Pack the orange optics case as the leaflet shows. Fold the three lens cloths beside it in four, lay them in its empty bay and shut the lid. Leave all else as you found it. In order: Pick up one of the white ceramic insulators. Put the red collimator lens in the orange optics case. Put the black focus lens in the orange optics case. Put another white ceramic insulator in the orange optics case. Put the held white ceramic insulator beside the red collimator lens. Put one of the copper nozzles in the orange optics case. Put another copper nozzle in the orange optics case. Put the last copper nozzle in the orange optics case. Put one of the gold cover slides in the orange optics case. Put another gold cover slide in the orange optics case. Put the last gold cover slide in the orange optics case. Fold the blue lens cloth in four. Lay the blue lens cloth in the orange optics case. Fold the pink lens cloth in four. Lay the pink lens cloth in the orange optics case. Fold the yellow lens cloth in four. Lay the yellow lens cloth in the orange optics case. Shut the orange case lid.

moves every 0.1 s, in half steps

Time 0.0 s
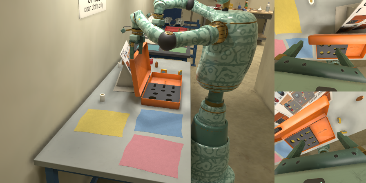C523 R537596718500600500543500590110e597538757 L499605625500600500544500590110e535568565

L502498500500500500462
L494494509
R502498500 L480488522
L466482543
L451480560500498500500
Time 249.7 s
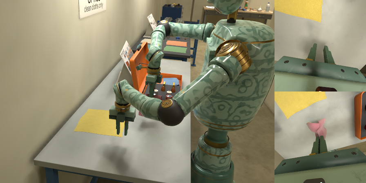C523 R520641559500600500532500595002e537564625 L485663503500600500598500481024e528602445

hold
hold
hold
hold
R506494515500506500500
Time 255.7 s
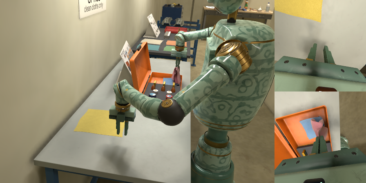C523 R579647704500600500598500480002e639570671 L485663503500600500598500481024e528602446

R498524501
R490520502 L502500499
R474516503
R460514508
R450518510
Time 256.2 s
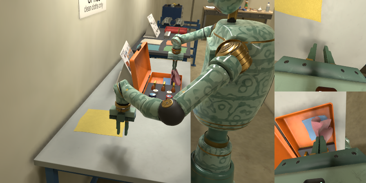C523 R572653705500600500598500480002e632569674 L485663503500600500598500481024e528602446

R448522508
R446528509
R446532509e427498510 Le499500498
R448534509
R451538507
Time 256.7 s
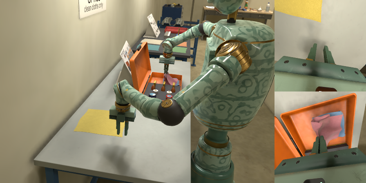C523 R558662708500600500598500480002e612567677 L485663503500600500598500481024e528602445

R450536510
R456538508
R460536506
R464536507
R470534505
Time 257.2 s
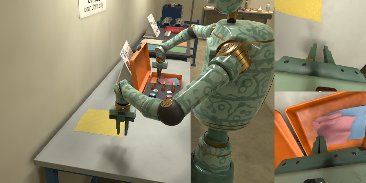C523 R546672710500600500598500480002e594574674 L485663503500600500598500481024e528602445

R474528503
R482522504
R488516502
R494508502
hold
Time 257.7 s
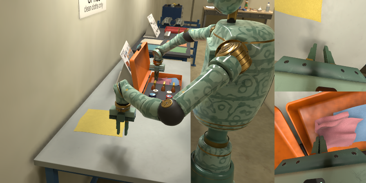C523 R543677710500600500598500480002e586580671 L485663503500600500598500481024e528602445

hold
R500502500498498501516
hold
R496498501
R492494501
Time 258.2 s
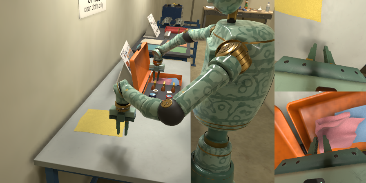C523 R542677711500600499598500481018e586580671 L485663503500600500598500481024e528602445

R492484501
R494472500
R504458499
R514446497
R525442493
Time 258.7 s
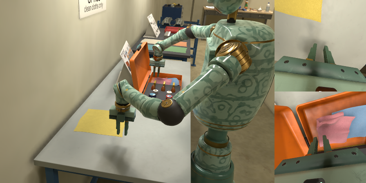C523 R542668710500600500598500481018e590574673 L485663503500600500598500481024e528602445

R532446488
R523468492
R508488497
hold
R500500500
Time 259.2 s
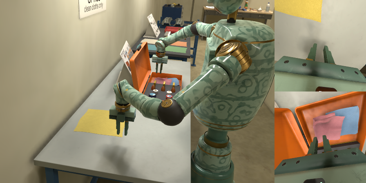C523 R546661709500600499598500481018e598569676 L485663503500600500598500481024e528602445

R501498496500500500520 L501500502
R502492482 L501500515
R501484463 L498502530
R500478442 L497506550
R498474424501500497500 L496508565
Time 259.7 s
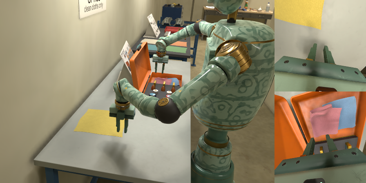C523 R546657699500600500598500481038e604567677 L484664511500600500598500481024e526603451

R496478412 L496508570
R493484405 L496508570
R490492402 L496508572e490514565
R485498401 L496508572
R484500399 L498508571
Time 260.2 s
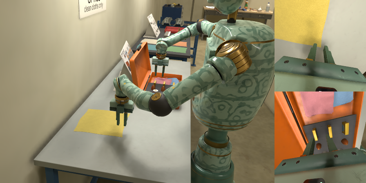C523 R543654676500600501598500481038e607565677 L483667529501600500598499481024e522606469

R484500399 L496508570
R486500399498498501500 L498510569
R486500399 L497512567
R484500399 L498516554
R484500399e438496489 L499520539
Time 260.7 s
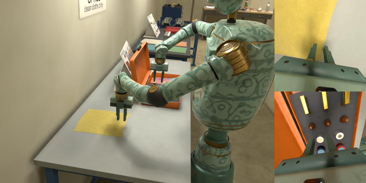C523 R538654646500600500598500482038e597566676 L482671547500600500598500481024e521606487

R486498399e434500484 L498522530
R485498401e433504480 L500524528
R485504401 L501524525
R484508404498498501500 L501524519
R481510407 L500518511
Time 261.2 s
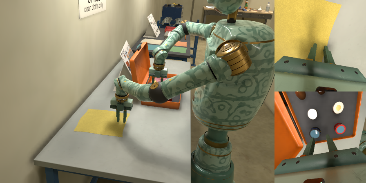C523 R534655622500600500598500482038e577568669 L481677554500600500598500481024e523607497

R480514411 L501514502
R479516414500500500500 L503510501
R480518418 L500510500
R482516434 L500510500
R487512454 L501506497498500501500
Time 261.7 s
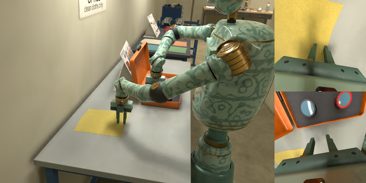C523 R529660600500600501598500483038e559574657 L481680554500600500598500481024e524607499

R493504475 L501508497
R497500492
hold
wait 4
R498498501
hold
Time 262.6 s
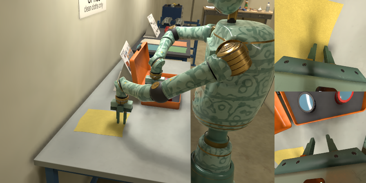C523 R528660597500600500599500483038e557575655 L481680554499600500598500481024e524607499

hold
hold
L508508497
L515506494
R500500500 L527506492
L535506491
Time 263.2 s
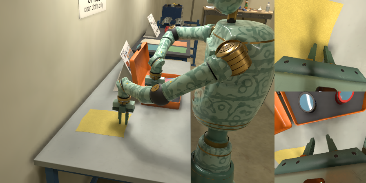C523 R528660597500600500598500483038e557574655 L485680554499600500598501481023e524609497

L541506489
L545506490
L549506488
L551504488
L553504487
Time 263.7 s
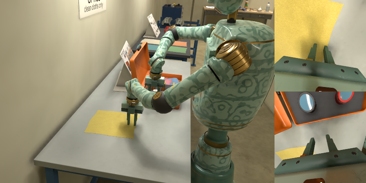C523 R528660597500600500598500483038e557575655 L497680551499600500598501481023e526613488

L553504487
L552504490
L552504490
L551504488
L549504488
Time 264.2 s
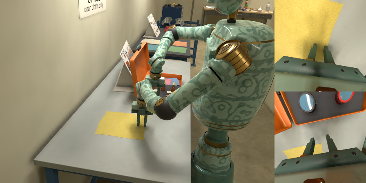C523 R528660597500600500598500483038e557574655 L510680549499600500598501481023e529617481

L545502490
L541502491
L535502491
L529502492
L521502494
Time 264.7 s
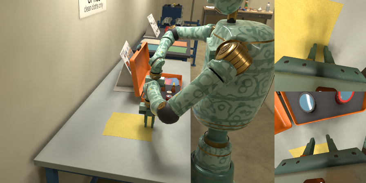C523 R528660597500600500598500483038e557574655 L519680547500600500598500481024e531619477

L516502496
hold
hold
hold
R495502493 L501494497
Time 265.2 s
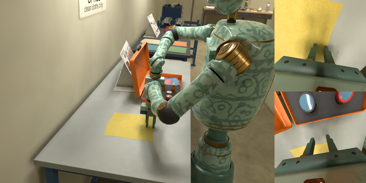C523 R528660597500600500598500483038e557574655 L520680547500600499598500481024e531619476

R489504487 L501484497502500499514
R482504479 L493470494
R477506472 L485464488
R475508473 L468472478
R473510474 L456484467500498500500
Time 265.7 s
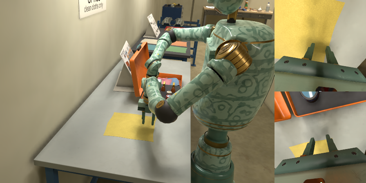C523 R523662591500600500598500483038e552576649 L517673544500600500598500481038e529616473

R473510474498498501500 L447490460
R473510472 L447494460499498498500
R467514469 L448496462
R460520468 L448500464500498500500
R457522465 L449504465
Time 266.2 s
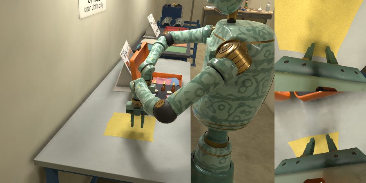C523 R513667582501600500599499484038e546580639 L501672533501600500599499483038e526612466

R457522465 L450506469501498502500
R457522465500498500500 L461506476
R458522466 L472504482500498500500
R465516474 L486502490
R476512481
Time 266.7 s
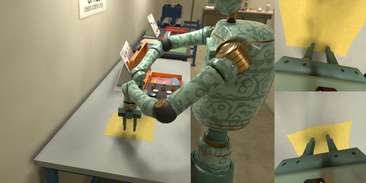C523 R502673574501600500599499484038e541585626 L493673528501600501599499484038e526611464

R488506490
hold
R500498500499498503500
hold
hold
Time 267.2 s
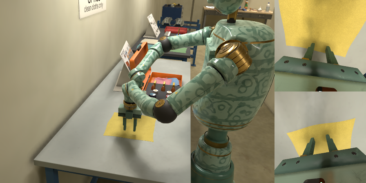C523 R501673573500600499599500485038e540586624 L493673528500600501599500484038e526611464

hold
hold
R502500499
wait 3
R502512499500502500500 L500510500498500501500
R501522502 L500520500
R501526502502502499500 L500524500
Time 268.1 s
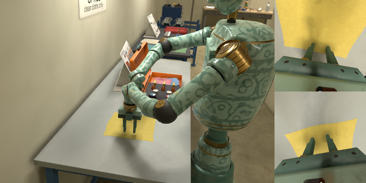C523 R501677573500600500599500484038e541588624 L493676528500600500599500484038e526612465

R500522500 L500520500
R500518500 L500516500
R501514502 L500512500
R501510502 L500508500
R500506500 L500506500
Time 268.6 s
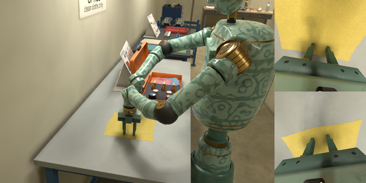C523 R501681574500600500599500484038e541591622 L493680528500600500599500484037e527613466

hold
L502504499500502500500
R500502500
hold
R500502500500502500490 L502504499500500500490
